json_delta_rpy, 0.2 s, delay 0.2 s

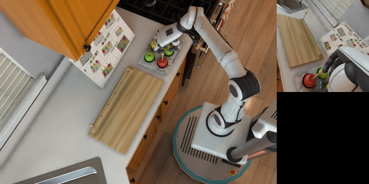R 479 -228 157, 1 1 -100, 87 49 2, 10, tips 24 43 155, 26 88 153, 9 61 104, -14 58 91, -30 55 83. Base. Camera 274 475 1460, 19 -30 -93, -93 -35 -8

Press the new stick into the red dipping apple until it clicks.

{"arm": {"position": {"x": 0.0, "y": 0.1, "z": -3.9}, "grip": 0.09, "index": {"index_x": -0.9, "index_y": 2.0, "index_z": 2.0}, "ring": {"ring_x": 0.0, "ring_y": -1.0, "ring_z": 0.6}}}
